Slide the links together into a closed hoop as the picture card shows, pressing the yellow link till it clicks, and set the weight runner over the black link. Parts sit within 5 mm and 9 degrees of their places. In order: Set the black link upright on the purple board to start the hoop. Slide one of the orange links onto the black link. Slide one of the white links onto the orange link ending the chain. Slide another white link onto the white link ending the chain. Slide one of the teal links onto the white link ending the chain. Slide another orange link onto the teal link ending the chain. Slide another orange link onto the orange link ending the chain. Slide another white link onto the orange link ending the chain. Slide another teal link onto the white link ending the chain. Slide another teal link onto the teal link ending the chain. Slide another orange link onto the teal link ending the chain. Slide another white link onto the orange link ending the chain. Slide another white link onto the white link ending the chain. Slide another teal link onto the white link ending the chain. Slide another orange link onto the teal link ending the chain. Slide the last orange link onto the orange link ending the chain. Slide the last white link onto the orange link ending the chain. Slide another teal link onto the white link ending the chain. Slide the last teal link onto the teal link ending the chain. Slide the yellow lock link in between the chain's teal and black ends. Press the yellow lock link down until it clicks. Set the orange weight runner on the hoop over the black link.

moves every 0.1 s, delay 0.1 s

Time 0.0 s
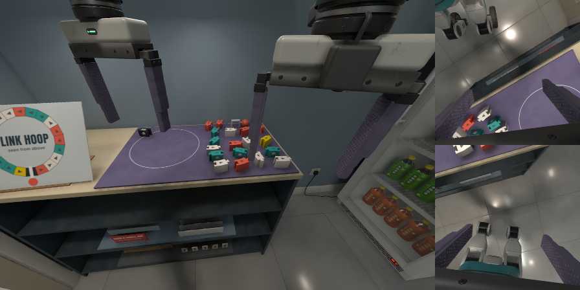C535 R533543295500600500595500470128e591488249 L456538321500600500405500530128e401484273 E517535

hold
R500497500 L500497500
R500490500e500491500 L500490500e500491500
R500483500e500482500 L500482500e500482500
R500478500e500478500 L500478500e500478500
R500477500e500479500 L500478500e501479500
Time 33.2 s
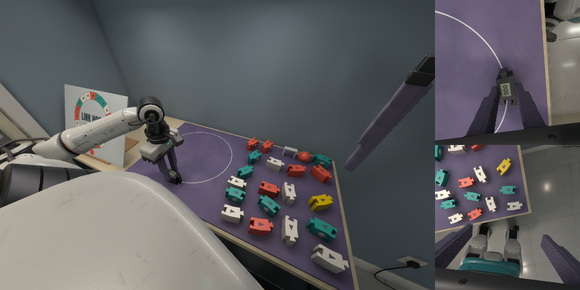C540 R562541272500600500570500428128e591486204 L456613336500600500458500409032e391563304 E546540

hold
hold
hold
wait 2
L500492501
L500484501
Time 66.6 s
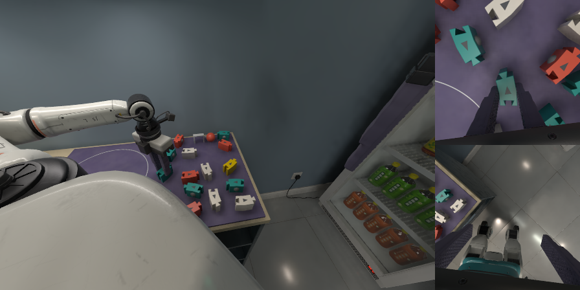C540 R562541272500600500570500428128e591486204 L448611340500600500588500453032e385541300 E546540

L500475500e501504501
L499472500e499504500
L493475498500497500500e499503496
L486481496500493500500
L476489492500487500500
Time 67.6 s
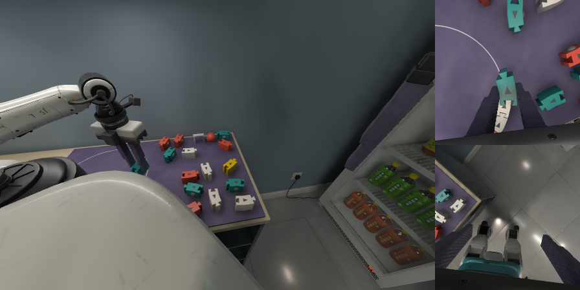C540 R562541272500600500570500428128e591486204 L429599333500600500599500486032e378541279 E546540

L495509497
L499507499
L500504501
hold
hold
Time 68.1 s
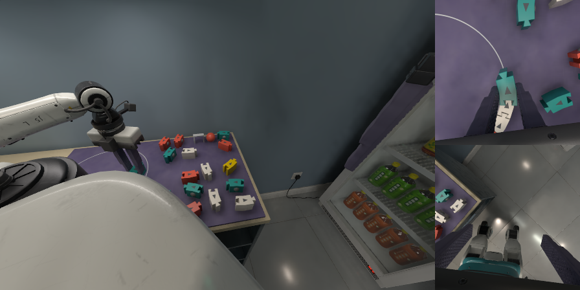C540 R562541272500600500570500428128e591486204 L428602332500600501599500488032e378541276 E546540

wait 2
L500502500500501500500
L500505500
L500507500
L500511500
L500515500e500502499
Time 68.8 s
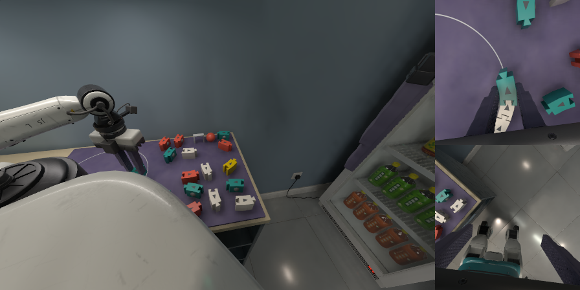C540 R562541272500600500570500428128e591486204 L428605332500600500599500487032e378541276 E546540

L500516500e501505500
L500515501500501500500
L500512501
L500509499500500500512
L500504500
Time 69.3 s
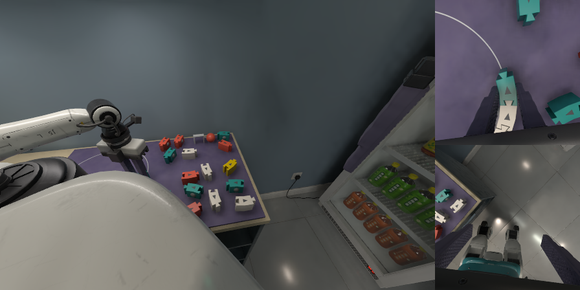C540 R562542272500600500570500428128e591486204 L428613332500600500599500487032e378543276 E546540

hold
hold
hold
hold
L500492500
L501484500500501500500
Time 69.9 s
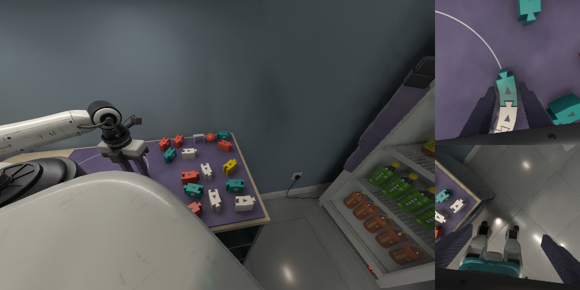C540 R562542272500600500570500428128e591486204 L428613332500600500599500487044e378543276 E546540

L506481502500505500500
L514481505500511500497
L525486510500520500500e506500531
L536491512500529500500e511501543
L545496511500535500500e516498550
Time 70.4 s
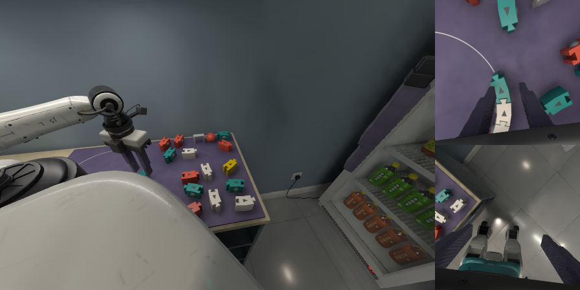C540 R562541272500600500570500428128e591486204 L437603335500600500593500463043e381541289 E546540

L551499509500539500500e522498553
L553500503500541500500
L552500498500540500500
L544503494500534499500
L534506493500526499500
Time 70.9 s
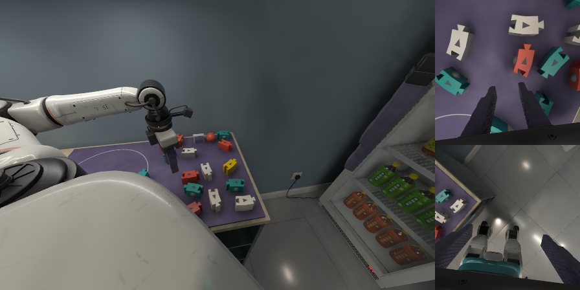C540 R562541272500600500570500428128e591486204 L464603337499600500543501410041e395540316 E546540

L522507494500517499500
L514506496500510499500
L506503498500505500500
hold
hold
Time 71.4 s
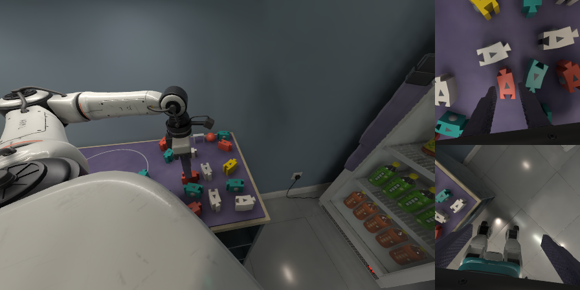C540 R562541272500600500570500428128e591486204 L473606335499600500519501402041e400539322 E546540

hold
hold
L500507501
L499513501
L499514501
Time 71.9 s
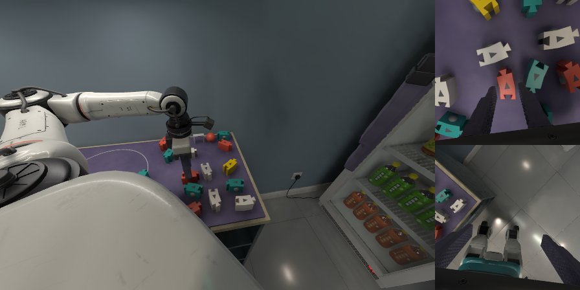C540 R562541272500600500570500428128e591486204 L473608335499600500520500402041e400539322 E546540

L500512501
L500509500
L500506500500500499480
hold
hold
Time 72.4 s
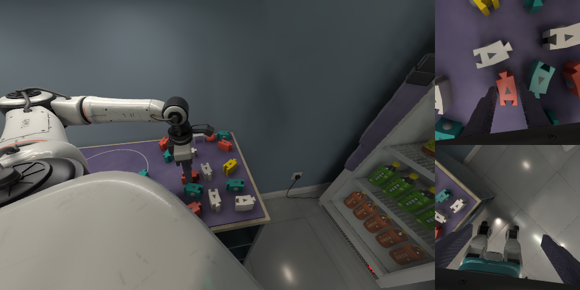C540 R562541272500600500570500428128e591486204 L473613335500600500520500402041e399539321 E546540

hold
L500499500
L500492500
L501483500
L500475500
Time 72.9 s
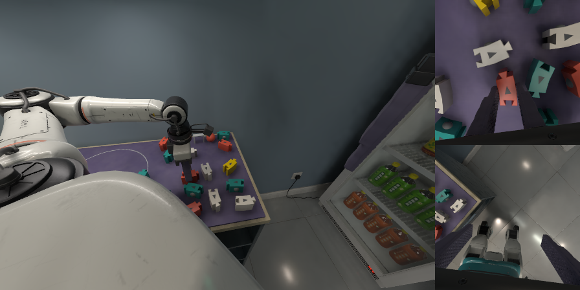C540 R562541272500600500570500428128e591486204 L473610335500600500520500402032e399539321 E546540

L499472500500499501500
L495475502500494501500
L490480506499488500500
L482488511499480500500
L473496514500473500500e484504482
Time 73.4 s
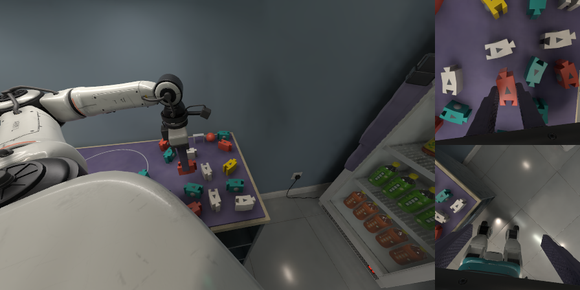C540 R562541272500600500570500428128e591486204 L470597337500600500533500406032e397539318 E546540

Re500502500 L466499515501466500500e481506476
L461499515501461501500e481505473
L459500513500460501500e481503472
L458501510500460500500e483502471
L457500506500460500500e484502469
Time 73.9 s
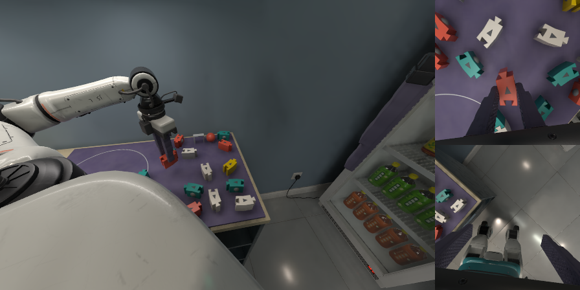C540 R562541272500600500570500428128e591487204 L449597345500600500586500449032e386541303 E546540

L458499503500461501500e487503471
L464501500500467501500e491503476
L473505499500474501500
L482507499501482501500
L489508499500490501500
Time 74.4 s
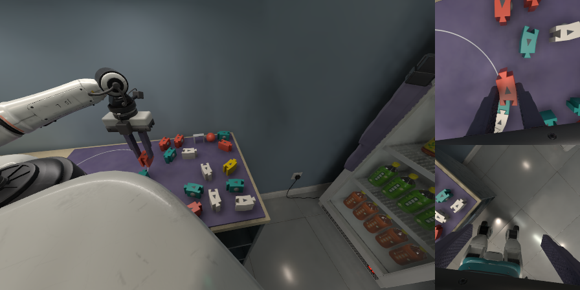C540 R562541272500600500570500428128e591486204 L430598346500600500599500510032e381542290 E546540

L495509500500496500500
L499508501
hold
hold
hold
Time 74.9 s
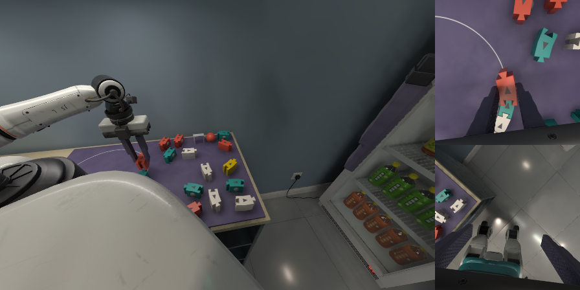C540 R562541272500600500570500428128e591486204 L428602346500600500599500516032e380542288 E546540

L500501499500500501500
L500502499500501501500
L500504500
L500507500
L500511500
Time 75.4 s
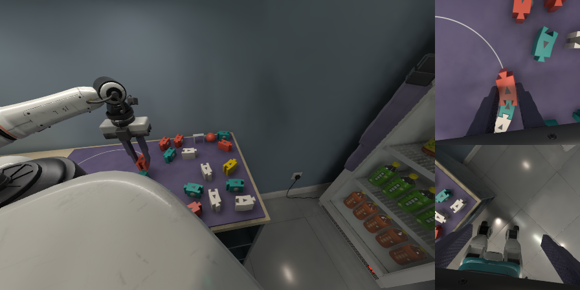C540 R562541272500600500570500428128e591486204 L428604345499600500599501515032e380542288 E546540

L500515500
L500517500500499500500e501502501
L500516500e501503501
L500512500e501501501
L500508500500500500512e500501500
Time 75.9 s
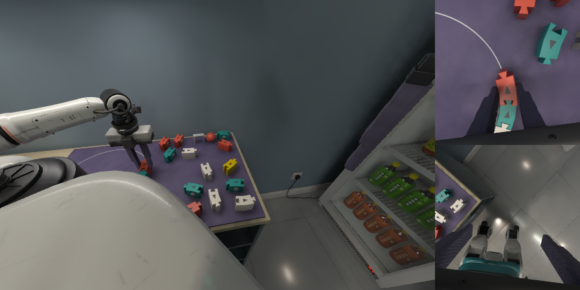C540 R562541272500600500570500428128e591486204 L428612346499600500599501516032e380542288 E546540

hold
hold
hold
hold
hold
L500493500
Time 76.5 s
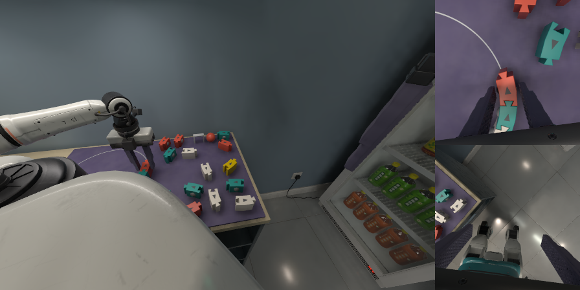C540 R562541272500600500570500428128e591486204 L428613346499600500599501516044e380543288 E546540

L501485500
L507481503500505500500
L515481507500512500500
L526485512500521500500
L536491517500530500500e517498539
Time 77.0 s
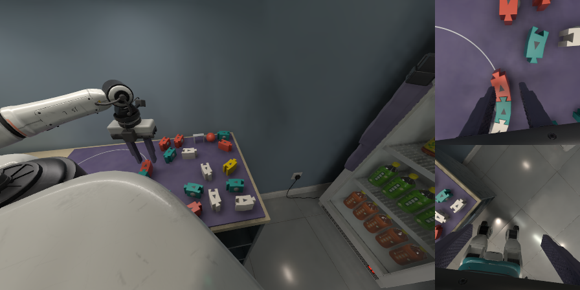C540 R562541272500600500570500428128e591486204 L435604349499600500600501498044e383541295 E546540

L545496521500537500500e523498546
L551499524500541500500e529497549
L553500525500542500500
L553500524500543499500
L553500524500543499500
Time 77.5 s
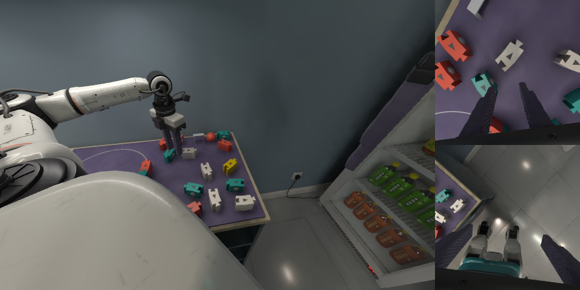C540 R562541272500600500570500428128e591486204 L463602361499600500569501428044e400539321 E546540

L552500525500543499500
L552500525500543499500
Re500499500 L552500525501543499500e548495528
L552500525501543500500e551493524
L551500525501541500500
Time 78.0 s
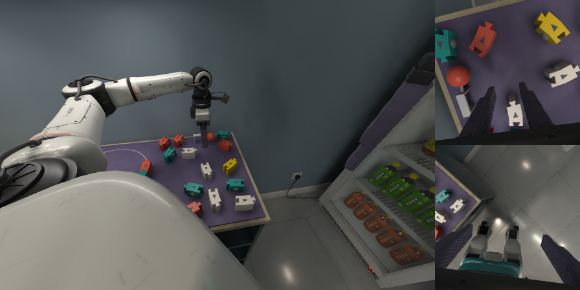C540 R562541272500600500570500428128e591486204 L492603375499600499492499400044e427537339 E546540

L543503521501535499500
L533506516501528499500
L521506511501519499500
L512506507501511499500
L506504504
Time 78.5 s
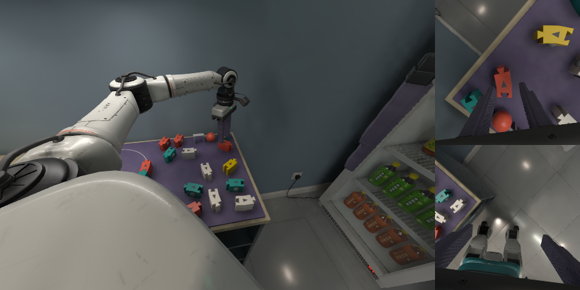C540 R562541272500600500570500428128e591486204 L509605383500600499448499415044e445538344 E546540

L501501502501501500500
hold
hold
L500500500
hold
L500503500
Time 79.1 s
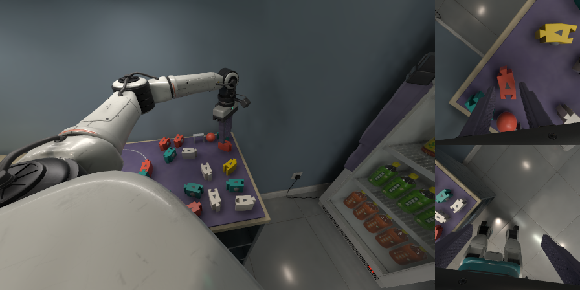C540 R562541272500600500570500428128e591486204 L509606383500600500447500415044e445538344 E546540

L500509500
L499513501
L500514501
L500511500
L500507499
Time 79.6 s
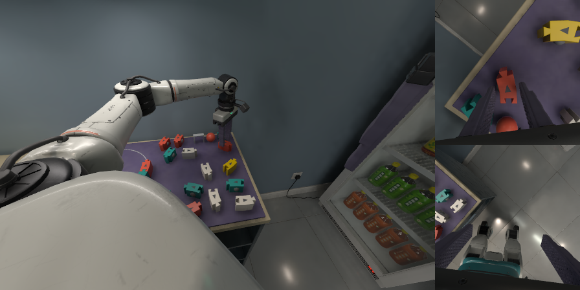C540 R562541272500600500570500428128e591486204 L509612384500600500447500415044e445540344 E546540

L500504500500500500477
L500502500
hold
hold
hold
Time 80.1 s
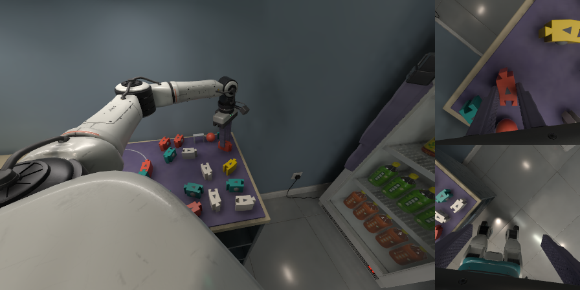C540 R562541272500600500570500428128e591486204 L509613383500600500447500415032e445541344 E546540

hold
L500496500
L500487500
L500478500
L500473500
L497473499500497500500
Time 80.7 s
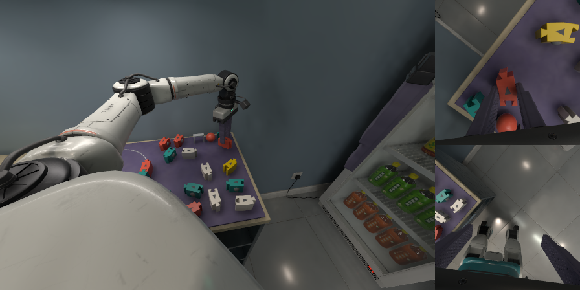C540 R562541272500600500570500428128e591486204 L509604383500600500447500415032e445538344 E546540

L491477497500491500500
L481484495500483500500
L471491492499475500500
L463497489499467500500
L456500487500461500500
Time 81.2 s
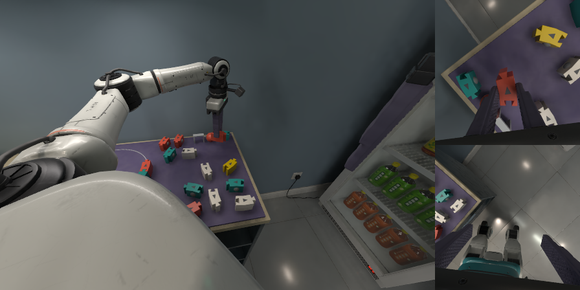C540 R562541272500600500570500428128e591486204 L496597380500600500484500401032e432536341 E546540

L452500486500458500500
L452500486499457500500
L452500486499457500500
L452500486499457500500
L452500486499457500500
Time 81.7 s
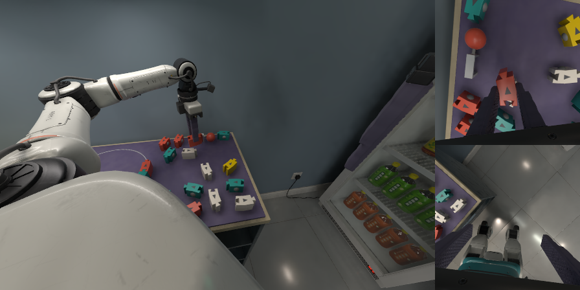C540 R562541272500600500570500428128e591486204 L470597372501600501562500421032e408538329 E546540

L452500486499457501500
Re500500500 L453500486499457501500e470506470
L453500486500457500500
L452500486500457500500
L451500486499457501500
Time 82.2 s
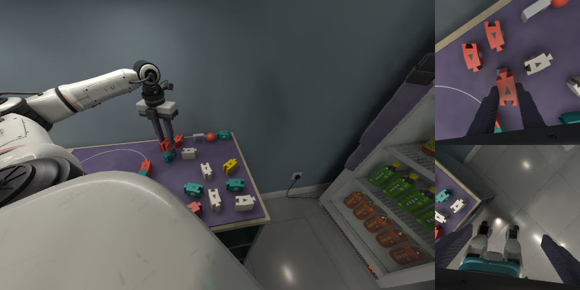C540 R562541272500600500570500428128e591486204 L443597364501600501600499493032e391541310 E546540

L457501487499462501500e483506471
L465502490500469501500e487507475
L475505493500477500500
L484508495500485500500
L491509498500492501500
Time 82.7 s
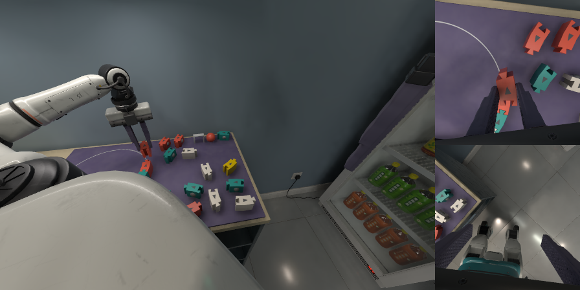C540 R562541272500600500570500428128e591486204 L425599359500600500589500546032e384544297 E546540

L497508499
L500506500
hold
L500500500
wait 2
L499500499
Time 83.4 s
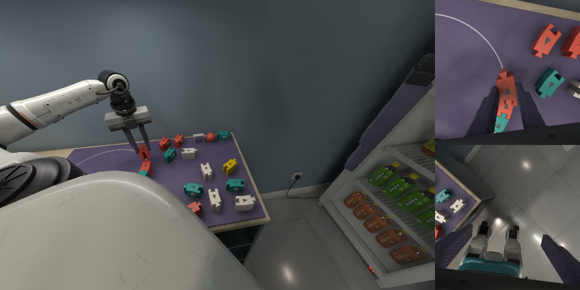C540 R562541272500600500570500428128e591486204 L424602359499600500588500548032e383544296 E546540

L499500498
L499501499
L499502500
L500504500499500500500
L500507500
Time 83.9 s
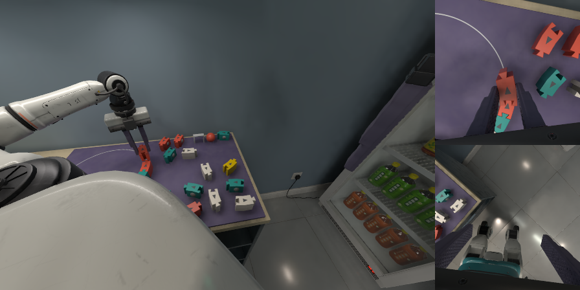C540 R562541272500600500570500428128e591486204 L424603358500600500588501548032e383543296 E546540

L500511500500501500500
L500515499
L499516499e499504497
L499516499500501500500
L499512500
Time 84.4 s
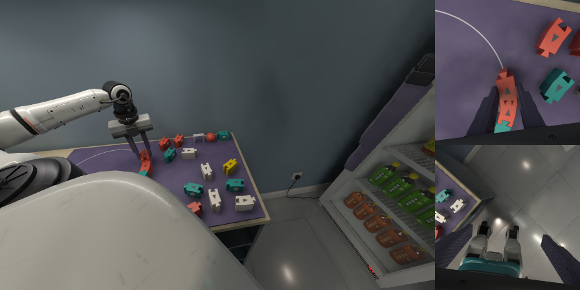C540 R562541272500600500570500428128e591486204 L424611358500600500588501547032e383544295 E546540

L499508499500501500512
L500504499
hold
hold
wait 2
L500492500
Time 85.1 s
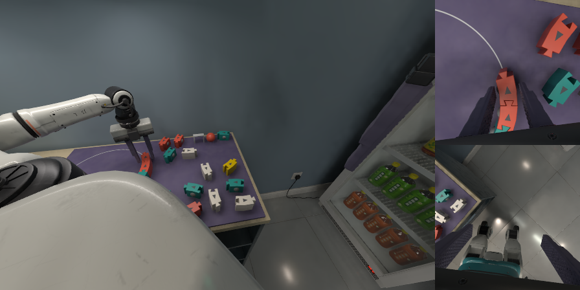C540 R562541272500600500570500428128e591486204 L424613358499600499589501546044e383544295 E546540

L501485500
L508482498500504500500
L517481496500509500500
L530485493500516500500
L543491489500522500500e510500521
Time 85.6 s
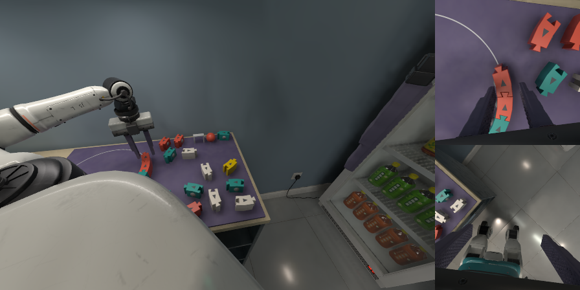C540 R562541272500600500570500428128e591486204 L429604356500600500593500537044e384543298 E546540

L553496486500527500500e514500527
L558498485500530500500e518496532
L560500482499531499500e523495535
L560501479499532499500
L559500477500532499500
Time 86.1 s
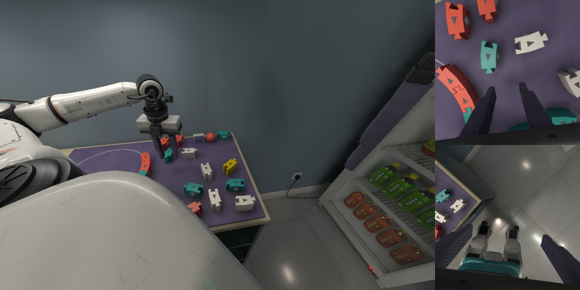C540 R562541272500600500570500428128e591486204 L460603348499600500598501482044e395541316 E546540

L558500475500532499500
L557500473499532499500
L556501470499531500500
L554500467500531499500
L552500465500532499500e554493526
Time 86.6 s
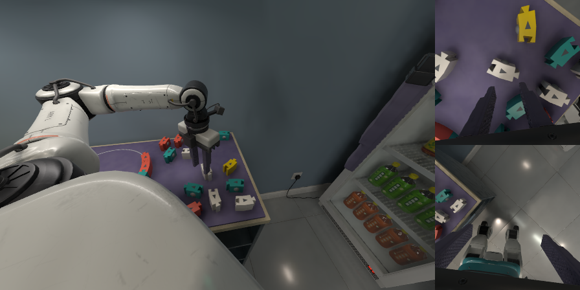C540 R562541272500600500570500428128e591486204 L492603332499600500569501428044e421537336 E546540

L551500463499532499500e561491521
L549500463499530499500
L541503468499526499500
L532505474499520499500
L521506483500513499500
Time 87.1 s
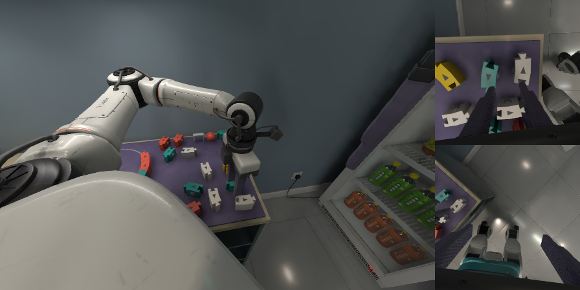C540 R562540272500600500570500428128e590486204 L517603313499600500520500402044e452534344 E546540

L512506490500508499500
L505504495
hold
hold
L500500501
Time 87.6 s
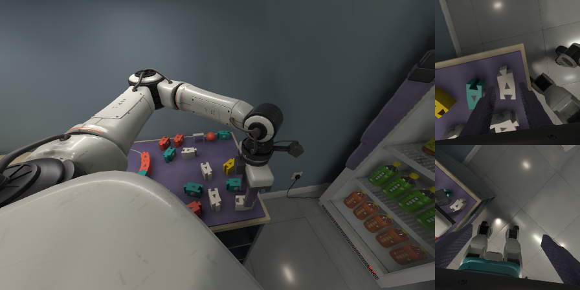C540 R562541272500600500570500428128e591486204 L522605309500600500510500400044e456535344 E546540

hold
L500504500
L499509500500501500500
L499513500
L500514500
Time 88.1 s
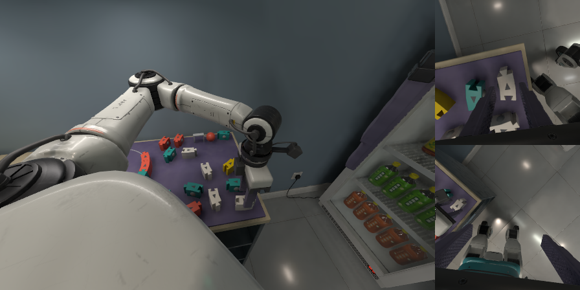C540 R562541272500600500570500428128e591486204 L522608309500600500509500400044e456537344 E546540

L500511500
L500507501
L500504500500500500477
hold
hold
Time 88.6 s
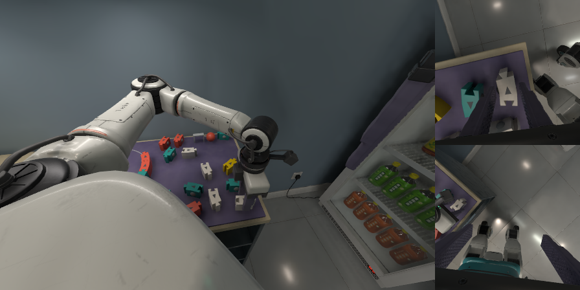C540 R562541272500600500570500428128e591486204 L522612309500600500509500400044e456538344 E546540

hold
hold
hold
hold
hold
L500496500
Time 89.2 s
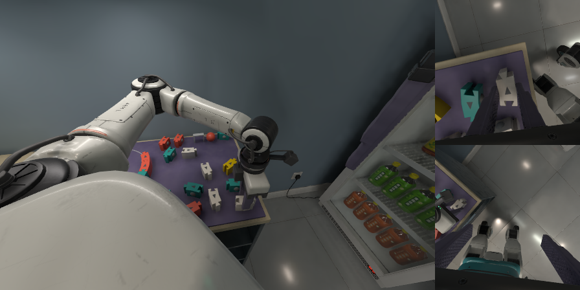C540 R562541272500600500570500428128e591486204 L522612309500600500509500400032e456538345 E546540

L500487500
L500479500
L500473500e498485500
L497473503500497500500e495484499
L491478508500493500500
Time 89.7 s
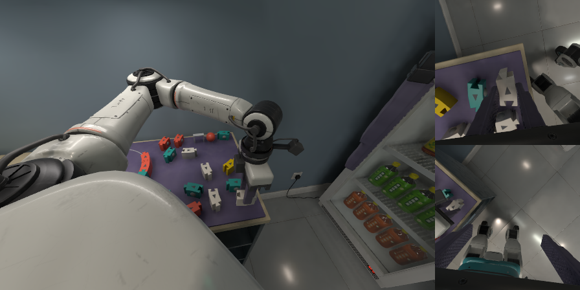C540 R562541272500600500570500428128e591486204 L521601310500600500511500401032e455533344 E546540

L482485515500488500500
L471492523500481501500
L462497530500475501500
L455499535500470500500
L452500537500468500500
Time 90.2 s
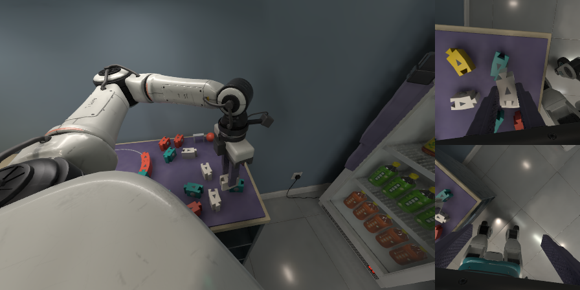C540 R562541272500600500570500428128e591486204 L504597324500600500550500413032e431534340 E546540

L450500536500468501500
L449500535500467501500
L449500534501467501500
L447500533501468501500
L446500530500468501500
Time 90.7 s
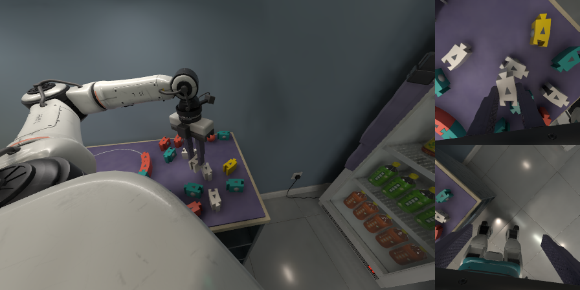C540 R562541272500600500570500428128e591486204 L475597343501600500591499459032e403539324 E546540

L446500528500467501500
Re500499500 L445500527501467501500e475509471
L444499526501468501500e480511473
L444500525500468501500
L443500524500467501500
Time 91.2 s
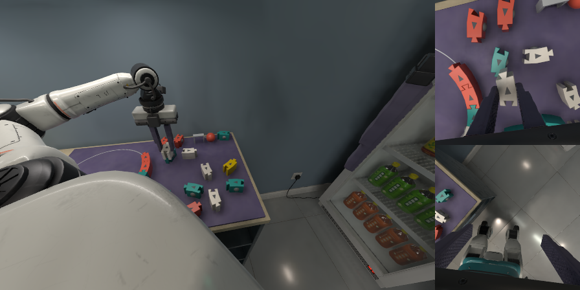C540 R562541272500600500570500428128e591486204 L444597358501600499598499522032e389543308 E546540

L443500523501467501500
L448501520501471501500
L457502517500476501500e496503492
L470504513501483501500e499503498
L482508508501490501500e499501498
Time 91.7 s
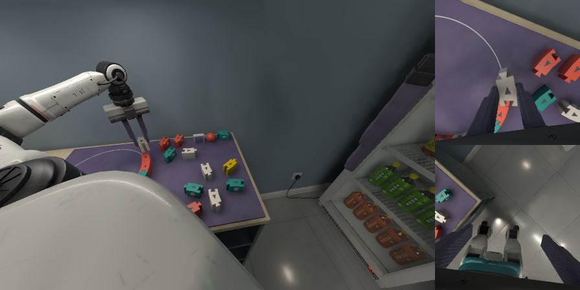C540 R562541272500600500570500428128e591486204 L418598367501600500574500567032e386544301 E546540

L490509505500494501500e500499500
L497508503
L501506501
hold
hold
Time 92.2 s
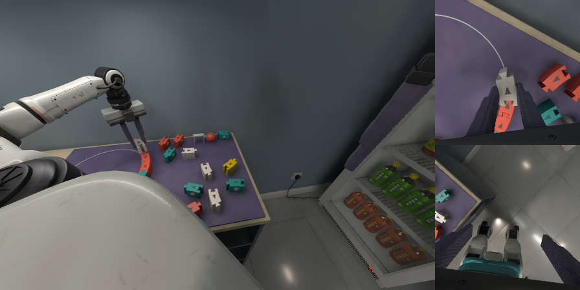C540 R562541272500600500570500428128e591486204 L416602369500600500571500571032e385544301 E546540

hold
L500500500500501500500
L500502499
L500504499
L500507500
L500511500
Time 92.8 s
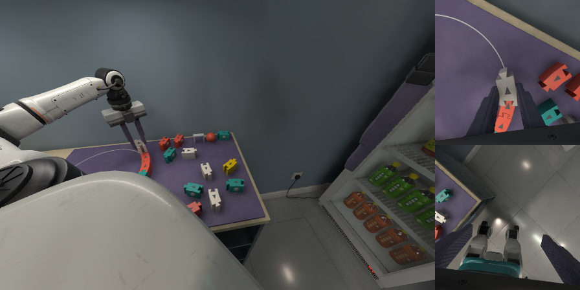C540 R562541272500600500570500428128e591486204 L416603369500600500571500570032e385544301 E546540

L500515500
L500517500
L499516500e500504499
L499512500
L500508500500500500512
